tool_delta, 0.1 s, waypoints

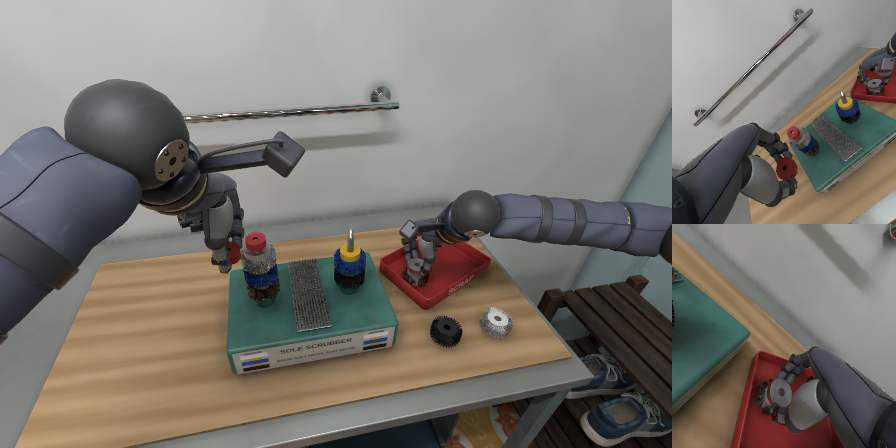R 173 515 554, 0 100 0, -29 0 96, 34, tips 15 23 124, 24 72 125, 6 74 125, -10 40 63, -21 39 57. L -133 294 337, 0 100 0, 9 0 -100, 24, tips 14 -26 124, 23 -65 125, 6 -65 124, -10 -43 56, -22 -42 51. Base. Camera 576, 0 60 80, 100 0 0

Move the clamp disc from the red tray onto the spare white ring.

R495491478500500500485t500508499i499492499m500496499r500500498l501501498 L500499500500500499485t501487497i499507498m501505499r500500500l500500500 B500500500
